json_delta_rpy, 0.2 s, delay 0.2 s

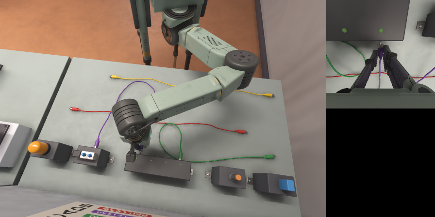R 669 -262 63, 8 -3 -100, -38 -92 0, 14. Base. Camera 793 -204 677, -37 8 -93, 24 97 -1

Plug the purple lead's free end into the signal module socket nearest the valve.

{"arm": {"position": {"x": 6.3, "y": -2.1, "z": 0.1}, "grip": 0.00}}
